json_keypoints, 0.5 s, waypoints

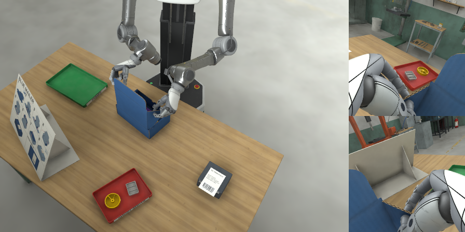R 625 -256 987, 77 -6 -64, -8 -100 1, 0, tips 19 44 121, 21 59 124, 7 48 68, -11 46 61. L 776 -61 990, 23 -74 -64, -96 -29 0, 0, tips 18 -43 122, 19 -58 124, 7 -49 68, -11 -47 60. Base. Camera 1558 46 2052, -59 -1 -81, -7 100 4
{"right": {"points": [533.2, -248.9, 1063.9, 626.1, -246.4, 987.2, 624.5, -266.4, 987.4], "thumb": [18.7, 44.0, 121.1], "index": [20.6, 58.7, 123.9], "middle": [6.7, 48.4, 67.9], "ring": [-11.0, 45.8, 60.6]}, "left": {"points": [748.7, 27.4, 1066.5, 766.2, -64.0, 990.1, 785.3, -58.1, 990.1], "thumb": [18.4, -42.8, 122.4], "index": [19.3, -57.9, 124.1], "middle": [7.4, -48.5, 67.8], "ring": [-10.9, -46.8, 59.7]}, "base": [0.0, 0.0, 0.000]}

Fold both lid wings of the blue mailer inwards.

{"right": {"points": [520.1, -200.2, 1040.5, 618.8, -205.5, 971.7, 615.7, -225.3, 971.7], "thumb": [19.4, 49.5, 119.0], "index": [21.4, 50.4, 120.0], "middle": [7.1, 47.9, 68.1], "ring": [-11.0, 45.1, 61.1]}, "left": {"points": [699.5, 29.5, 1042.0, 726.2, -65.5, 973.0, 744.8, -58.2, 973.1], "thumb": [18.4, -49.0, 119.9], "index": [20.7, -48.7, 119.7], "middle": [7.3, -48.0, 68.0], "ring": [-10.9, -46.9, 59.6]}, "base": [0.1, -0.1, 0.000]}
